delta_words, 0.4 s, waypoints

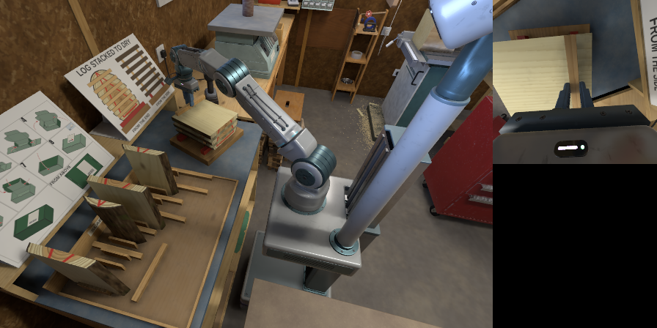R -258 638 987, 1 100 0, -83 1 56, 17. Base. Camera 844, 1 73 68, 100 -2 0

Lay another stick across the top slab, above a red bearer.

R left 2 down 7 away 8 cw 1 close 17 B500500500
